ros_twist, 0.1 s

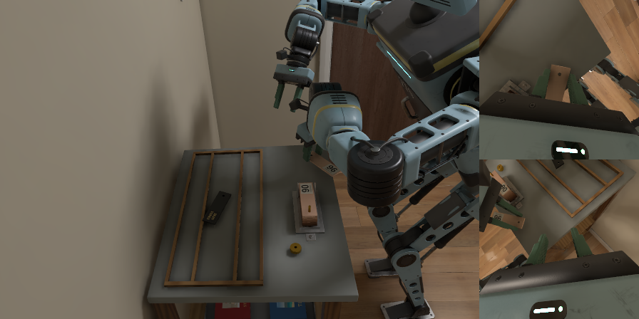R 461 -96 128, 37 55 -75, 82 -58 -2, 46. L 405 60 57, 8 -17 -98, -88 -48 1, 35. Base. Camera 607 932 754, 1 -78 -62, -99 6 -9

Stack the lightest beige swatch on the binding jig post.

right_twist: {linear: {x: 0.000, y: 0.000, z: 0.000}, angular: {x: 0.00, y: 0.00, z: 0.00}}
right_gripper: {position: 0.046}
left_twist: {linear: {x: 0.012, y: 0.061, z: 0.034}, angular: {x: -0.02, y: -0.03, z: 0.70}}
left_gripper: {position: 0.026}
cmd_vel: {linear: {x: 0.000, y: 0.000}, angular: {z: 0.00}}
